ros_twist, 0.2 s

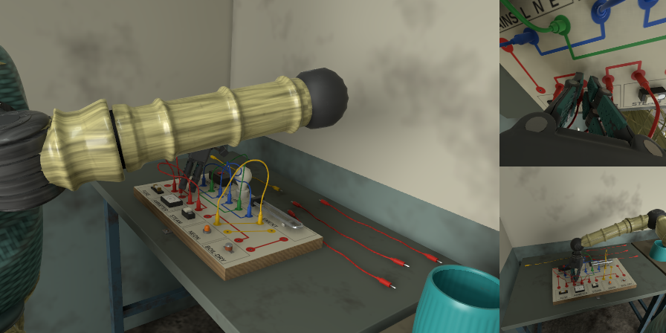R 670 -33 75, -17 24 -96, -79 -61 -1, 11. Base. Camera -263 -855 566, 79 51 -33, 56 -83 5

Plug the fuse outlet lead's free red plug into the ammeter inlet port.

twist: {linear: {x: -0.001, y: -0.001, z: -0.029}, angular: {x: 0.00, y: 0.00, z: 0.00}}
gripper: {position: 0.000}
cmd_vel: {linear: {x: 0.000, y: 0.000}, angular: {z: 0.00}}
